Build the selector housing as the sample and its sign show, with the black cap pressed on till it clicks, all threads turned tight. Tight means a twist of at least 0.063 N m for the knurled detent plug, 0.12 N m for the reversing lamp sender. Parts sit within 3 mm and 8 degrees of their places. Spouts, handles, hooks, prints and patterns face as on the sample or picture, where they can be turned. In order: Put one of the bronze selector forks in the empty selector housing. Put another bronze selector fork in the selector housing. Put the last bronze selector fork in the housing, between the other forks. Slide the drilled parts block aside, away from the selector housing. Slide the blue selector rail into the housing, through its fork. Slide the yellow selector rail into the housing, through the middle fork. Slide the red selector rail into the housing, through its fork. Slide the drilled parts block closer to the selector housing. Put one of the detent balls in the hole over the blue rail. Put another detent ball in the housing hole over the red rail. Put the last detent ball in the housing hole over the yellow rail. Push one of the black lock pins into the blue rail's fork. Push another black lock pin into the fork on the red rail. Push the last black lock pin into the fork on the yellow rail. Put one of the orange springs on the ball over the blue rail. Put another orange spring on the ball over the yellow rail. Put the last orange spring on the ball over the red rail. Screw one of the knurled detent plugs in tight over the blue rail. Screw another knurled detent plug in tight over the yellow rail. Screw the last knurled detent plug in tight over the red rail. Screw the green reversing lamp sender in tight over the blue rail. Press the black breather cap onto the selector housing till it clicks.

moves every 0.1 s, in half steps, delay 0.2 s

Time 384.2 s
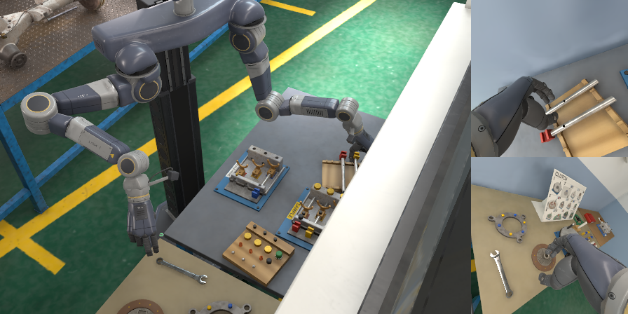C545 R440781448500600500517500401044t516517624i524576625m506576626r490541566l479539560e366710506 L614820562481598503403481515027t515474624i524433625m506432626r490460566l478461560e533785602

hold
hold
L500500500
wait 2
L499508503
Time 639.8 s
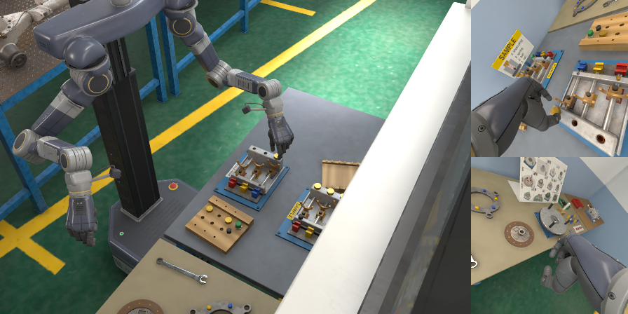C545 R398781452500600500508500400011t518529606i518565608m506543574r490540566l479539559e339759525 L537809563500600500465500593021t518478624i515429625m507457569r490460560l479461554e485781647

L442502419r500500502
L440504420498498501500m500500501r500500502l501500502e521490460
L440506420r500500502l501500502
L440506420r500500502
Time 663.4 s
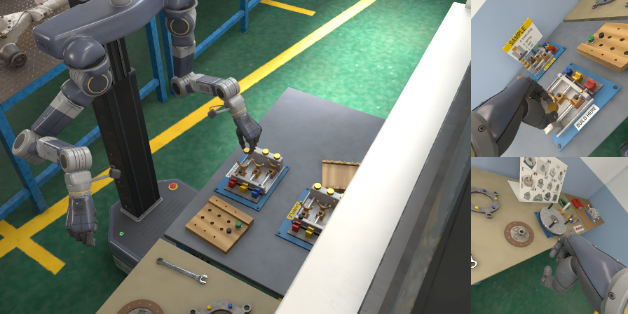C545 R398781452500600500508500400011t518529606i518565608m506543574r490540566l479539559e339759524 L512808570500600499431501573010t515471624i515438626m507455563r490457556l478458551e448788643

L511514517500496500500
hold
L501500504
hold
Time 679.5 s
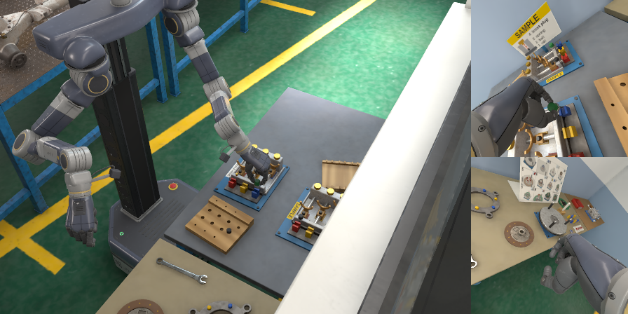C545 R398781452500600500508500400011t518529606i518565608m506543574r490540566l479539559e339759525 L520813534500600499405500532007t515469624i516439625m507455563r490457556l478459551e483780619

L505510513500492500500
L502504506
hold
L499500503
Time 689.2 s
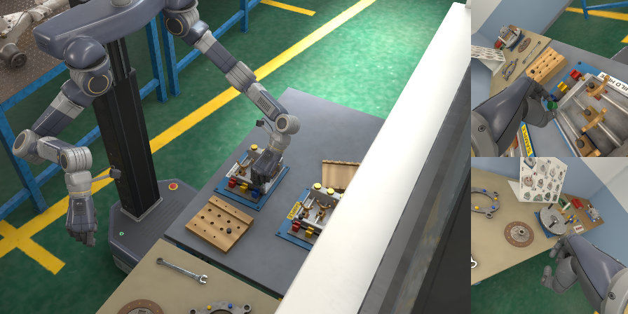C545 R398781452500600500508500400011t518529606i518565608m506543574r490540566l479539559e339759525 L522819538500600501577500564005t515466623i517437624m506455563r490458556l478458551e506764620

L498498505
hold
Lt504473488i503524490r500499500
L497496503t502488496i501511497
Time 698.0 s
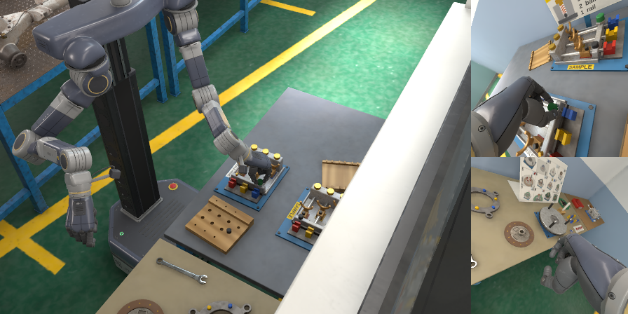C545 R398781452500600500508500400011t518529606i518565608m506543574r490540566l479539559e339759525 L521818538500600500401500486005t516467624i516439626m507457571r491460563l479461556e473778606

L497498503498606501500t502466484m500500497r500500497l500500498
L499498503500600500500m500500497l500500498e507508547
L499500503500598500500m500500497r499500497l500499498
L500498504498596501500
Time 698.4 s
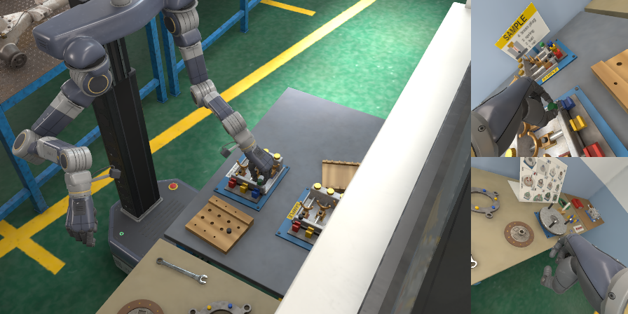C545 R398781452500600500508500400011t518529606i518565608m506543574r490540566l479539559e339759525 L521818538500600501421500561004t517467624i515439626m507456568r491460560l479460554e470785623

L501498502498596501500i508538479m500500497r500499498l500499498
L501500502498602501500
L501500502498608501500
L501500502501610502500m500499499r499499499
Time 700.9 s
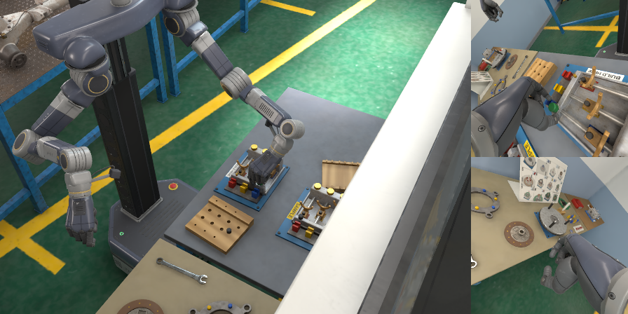C545 R398781452500600500508500400011t518529606i518565608m506543574r490540566l479539559e339759525 L521818538500600500588500548020t516477624i515429625m506456572r490461563l478460556e501762608

L499498503500430500500
L498498505500404500500r500499501l500500502
L498498505500394500500r500499501
L499498503499392498500
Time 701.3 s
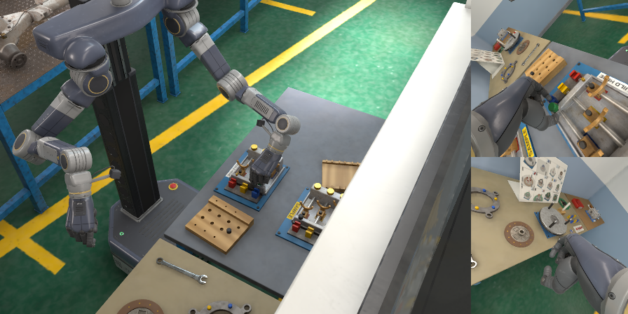C545 R398781452500600500508500400011t518529606i518565608m506543574r490540566l479539559e339759525 L521818538500600501558500581019t515477624i515429625m506457574r490460565l478460559e494773618

L500498500499390498500
L499498498498392501500
L497498499498394501500e429524505
L498498501499394498500e432516483
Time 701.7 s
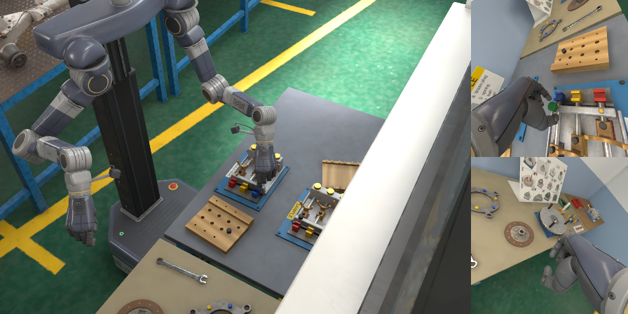C545 R398781452500600500508500400011t518529606i518565608m506543574r490540566l479539559e339759525 L521818538500600501490499600019t515477624i515429625m506457574r490460566l478460559e481782626

L498498501501392497500e440508465
L498500501502392499500e458498452
L498500501500394500500
L500500500500394500500
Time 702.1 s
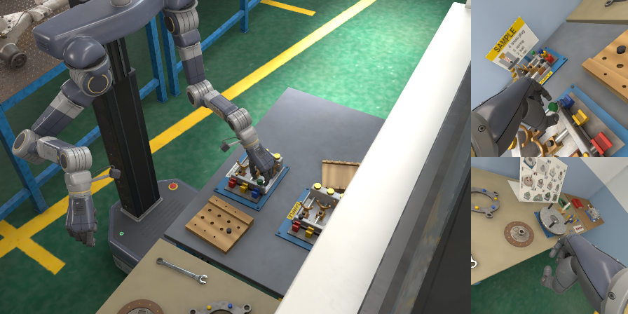C545 R398781452500600500508500400011t518529606i518565608m506543574r490540566l479539559e339759525 L521818538500600500421500562019t515477624i515429625m506457574r490460566l478460559e466786624

L500500500502392499500
L497498499502390499500t500495500i500505500
L496496500503388501500
L496496500503406501500t500495500i500506500
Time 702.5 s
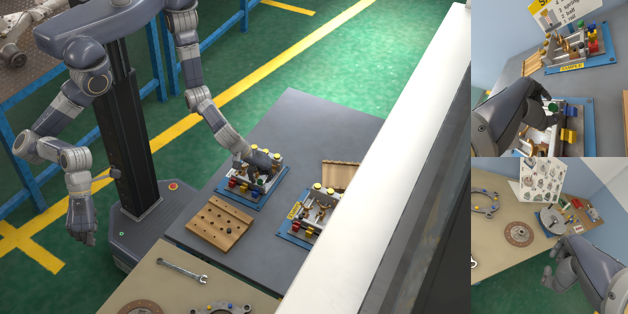C545 R398781452500600500508500400011t518529606i518565608m506543574r490540566l479539559e339759524 L522819538500600499401500486019t515477624i515429625m506457574r490460566l478460559e465782610

L496496501502450499500t500496500i500506500
Lt500496500i500506500
Lt500496500i501506500
Lt500496500i500501500
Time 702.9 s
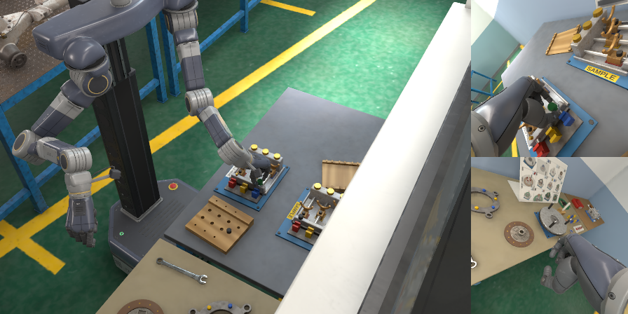C545 R398781452500600500508500400011t518529606i518565608m506543574r490540566l479539559e339759525 L521818538501600500422501437009t515470624i515436626m506457574r490460566l478460559e468771593

L498500501500518500500t501489497i502513496m500500499r500500499
L498500501500560500500t502476491i504526489m500500497r500500497l501500498
L499500503499594503500t504466484i508537481
L501498502498608501500t505467484i503535481m500500497r500500497l501500497
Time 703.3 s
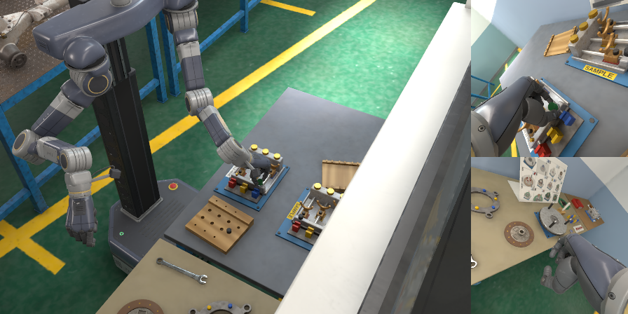C545 R398781452500600500508500400011t518529606i518565608m506543574r490540566l479539559e339759525 L521818538500600501416501446006t515468624i516437626m506457574r490460566l478460559e467772594

L501498502500610500500t510466484i499534481m500500497r500500497
L498498505500608500500t511465483m500500497r500500497l500500498
L498498505500606500500i506534482m500500497r500500497l500500498
L499498503498608501500t505465483m500500497r500500497l500500498e520510554
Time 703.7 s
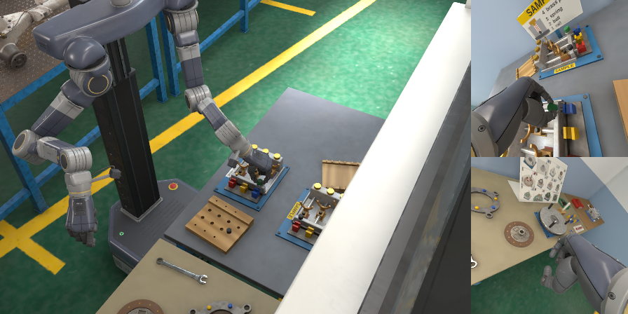C545 R398781452500600500508500400011t518529606i518565608m506543574r490540566l479539559e339759525 L521818538500600501405499533005t516468624i516440625m506457569r490460561l479460556e464784617

L498498501498608501500e546502547
L498498501498606501500t501466484m500500497r500499498l500499498e560492533
L499498503498604501500
L499498503498604501500
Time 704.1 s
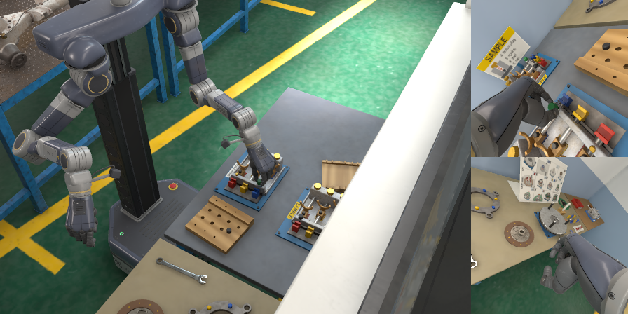C545 R398781452500600500508500400011t518529606i518565608m506543574r490540566l479539559e339759525 L521818538500600501449499586004t519467624i516439626m506456566r490460559l479460554e469786625

L499498503498608501500m500499498r499499499l500499498
L499498503498610501500
L499498503498610501500
L498498501500608500500i507535481r500499499
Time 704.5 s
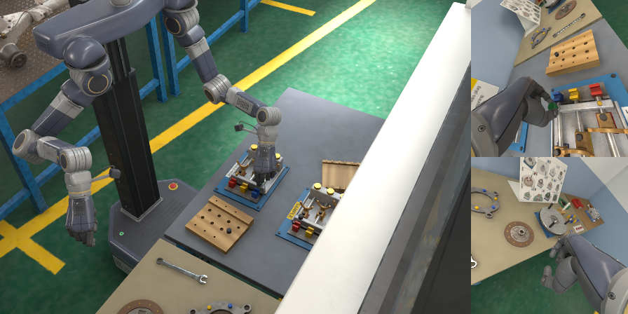C545 R398781452500600500508500400011t518529606i518565608m506543574r490540566l479539559e339759525 L521818538500600500535499593005t519467624i516439626m506455563r490459557l478459551e488778621

L500498500500602500500
L501496502498566501500
L498496501498524501500t500466483r500499499
hold
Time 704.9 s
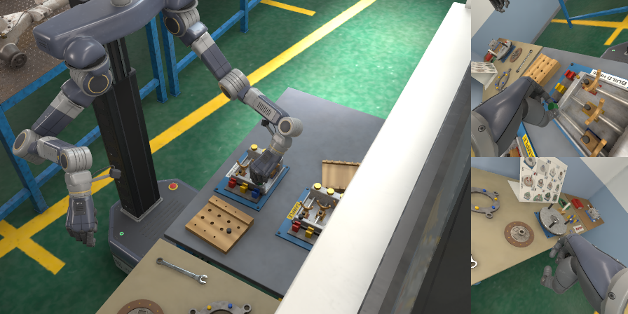C545 R398781452500600500508500400011t518529606i518565608m506543574r490540566l479539559e339759525 L521818538500600500587500550005t519467624i516439626m506455563r490458556l478458551e500763608

hold
L500498500500522500500t499469486i506533484
L500498500500542500500t497476491i504526489m500499499r500499499
L500498500500548500500t496483494i503520492l500499500
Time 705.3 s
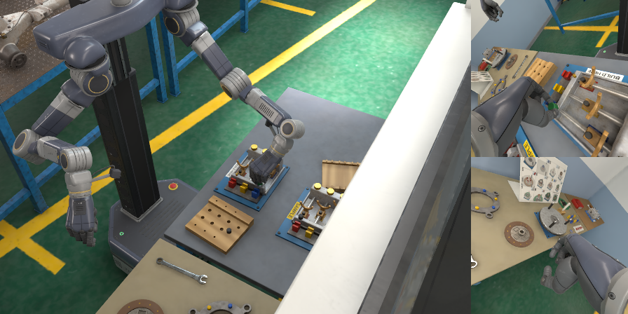C545 R398781452500600500508500400011t518529606i518565608m506543574r490540566l479539559e339759525 L521818538499600500591500543005t518467624i516439626m506455563r490457556l478458551e501760605

L498498501499546498500t498478492i503525490
L498498501499532498500t500474489i502528487
Lt501470487i506531485
Lt501467485i507534482m500500501r500500501l501501500
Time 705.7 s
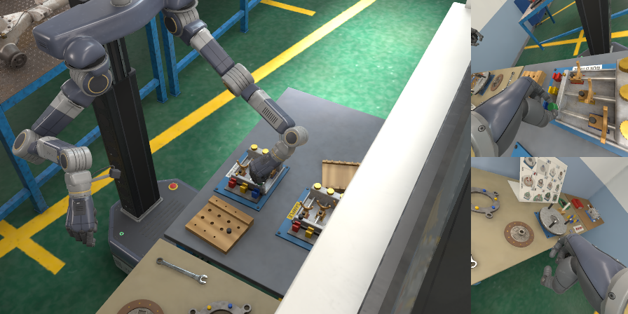C545 R398781452500600500508500400011t518529606i518565608m506543574r490540566l479539559e339759525 L521818538500600500599500515006t517468624i515439626m506454562r490456555l478458550e503750596

Lt502465484i506536481
Re508508499 L499498503500500500500
L499498503
hold
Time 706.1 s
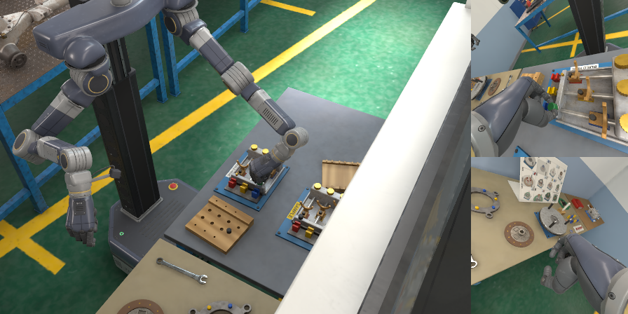C545 R398781452500600500508500400011t518529606i518565608m506543574r490540566l479539559e339759525 L521818538499600501599501512006t516467624i516439626m506454563r490456556l478458550e502746592

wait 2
Lt501481494i503519493
L497498499t501500500i500501500
Lt500501500i500499500
L497500499497500499500t500502500i500498500
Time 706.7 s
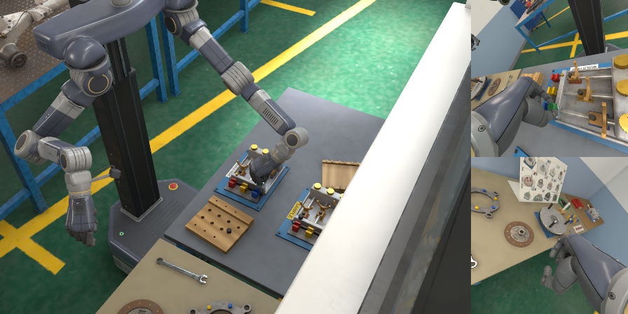C545 R398781452500600500508500400011t518529606i518565608m506543574r490540566l479539559e340760525 L521818538499600501599501512006t516468624i515439626m506454563r490456556l478458550e502745592

Lt499503499i500497499
L499500503t499507499i500493499m500500502r500501502l500501501
Lt498510500i499491500m500502506r500502506l500501503
Lt499506500m500501504r500501504l500502506
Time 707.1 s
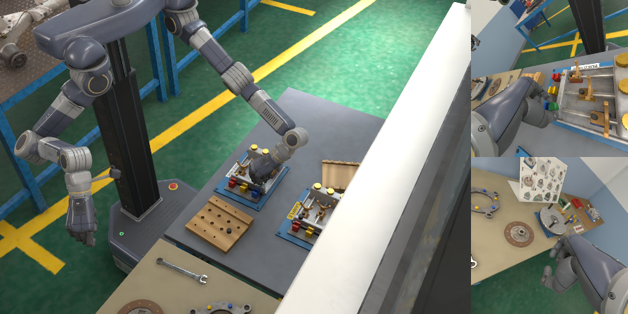C545 R398781452500600500508500400011t518529606i518565608m506543574r490540566l479539559e340760525 L521818538499600500599501511012t516472624i516436626m506454563r490456556l478458550e502746592

Li500497500m500501508r500503504l500500504
Lt500499500r500501504l500500502
Lm500500502r500501504l500500502
Li500501500m500500502r500500502
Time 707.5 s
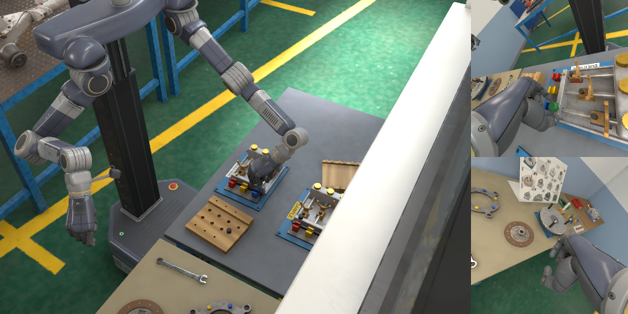C545 R398781452500600500508500400011t518529606i518565608m506543574r490540566l479539559e339760525 L521818538500600500599500511022t515479624i515428626m507456571r490459562l478460556e502745592

L497498503500490500500r500500502
L497498503500472500500l501500502
L500500506500460500500
L500498506500458500500
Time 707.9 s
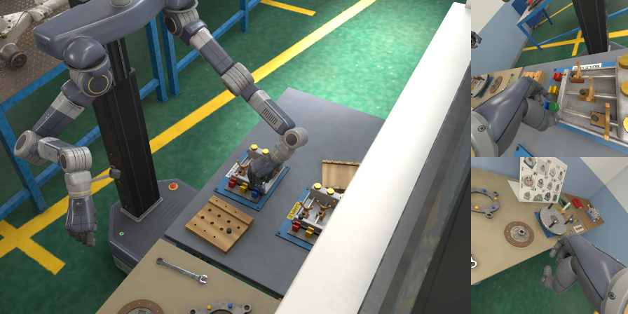C545 R398781452500600500508500400011t518529606i518565608m506543574r490540566l479539559e339760525 L521818537500600500599500517021t515478624i515428625m507457573r490460565l478460557e502748594

L499498503500458500500l500501501
L498498501500446500500
L499500503500422500500
L499500503499402498500
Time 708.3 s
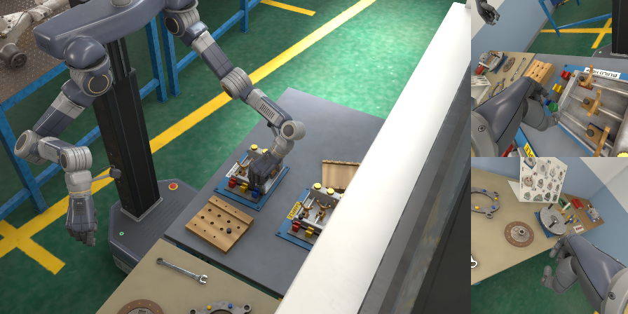C545 R398781452500600500508500400011t518529606i518565608m506543574r490540566l479539559e339760525 L521818538500600500588500548021t515478624i515428625m507456574r490460566l479461559e501761605

L499498503499394498500
L499496503498392501500
L498496501498392501500
L498498501500392500500
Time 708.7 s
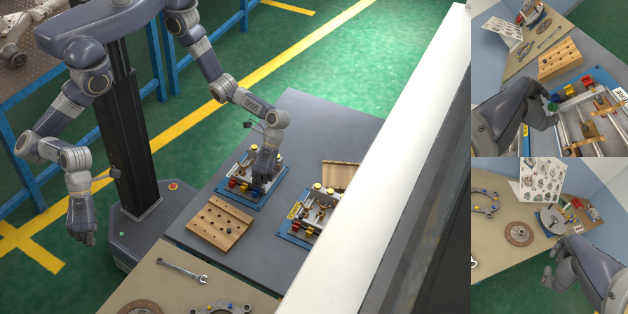C545 R398781452500600500508500400011t518529606i518565608m506543574r490540566l479539559e339760525 L521819538500600501533499594021t515478624i515428625m507456574r490460566l478461560e489777620

L497498499499394498500e431524511
L499496498499396498500e434516489
L500498500500394500500e441506469
L499500503502392499500e454498453
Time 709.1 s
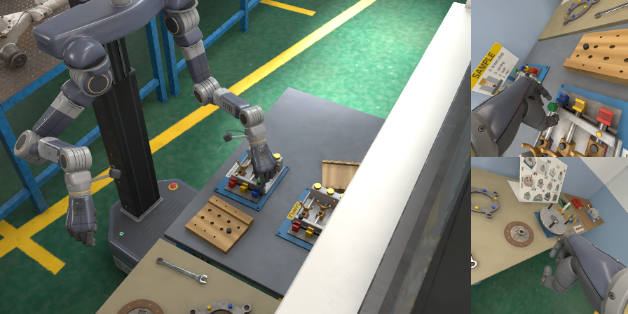C545 R398781452500600500508500400011t518529606i518565608m506543574r490540566l479539559e340760525 L521819538500600500454500589021t515478624i515428625m507456574r490460566l478461560e473785626

L498500501502394499500
L497498499502394499500
L499498498502392499500
L497498499502392499500
